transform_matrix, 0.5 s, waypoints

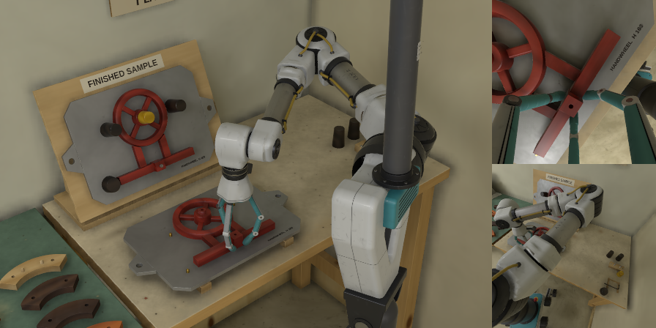R 384 -53 51, 0 1 -100, -94 35 0, 29, tips 0 -22 199, 18 10 199, -17 10 199. Base. Camera -320 1039 1141, 44 -71 -55, -86 -51 -2
matrix: -0.347 -0.938 0.003 0.384 -0.938 0.347 0.010 -0.053 -0.010 0.000 -1.000 0.051; gripper: 0.029; thumb: 0.000 -0.022 0.199; index: 0.018 0.010 0.199; middle: -0.017 0.010 0.199
base: 0.000 0.000 0.000

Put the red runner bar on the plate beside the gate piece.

matrix: -0.347 -0.938 0.004 0.384 -0.938 0.347 0.009 -0.053 -0.010 0.000 -1.000 0.047; gripper: 0.031; thumb: 0.000 -0.024 0.200; index: 0.019 0.011 0.199; middle: -0.018 0.010 0.199
